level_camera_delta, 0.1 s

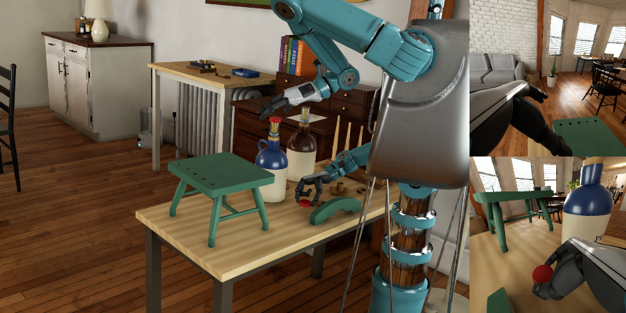R 298 713 1608, -29 73 -62, -90 0 43, 25, tips 15 17 124, 15 71 125, 6 44 70. L 135 324 1362, -55 70 46, 69 6 73, 96, tips 15 12 123, 21 -106 124, 4 -106 125. Base. Camera 763, 2 33 95, 100 -5 0

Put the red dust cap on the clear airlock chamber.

R512459528500501501485t501511499i501491498m500500498 L500500500
